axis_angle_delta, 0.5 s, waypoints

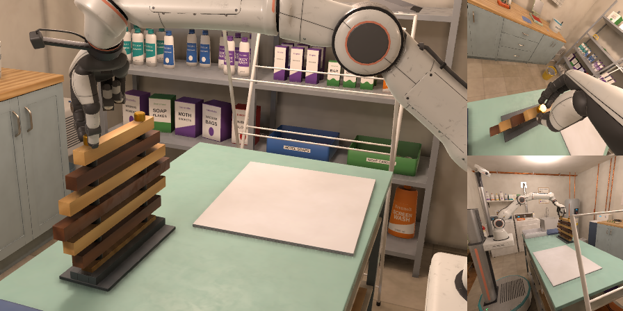R 842 29 313, 0 0 -100, 68 -74 0, 22, tips 20 44 177, 34 88 179, 8 87 178, -15 61 80, -31 59 72. Base. Camera 220 930 664, 32 -88 -34, -94 -35 2

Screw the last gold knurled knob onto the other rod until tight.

position: -0.1 -0.1 0.1; rotation: 0.01 -0.01 1.00 38.8; gripper: 2.7; thumb: 0.1 -0.1 0.0; index: 0.0 0.3 0.0; middle: 0.0 0.2 0.0; ring: 0.0 -0.3 0.9; little: 0.1 -0.3 0.6
base: 0.0 0.0 0.0
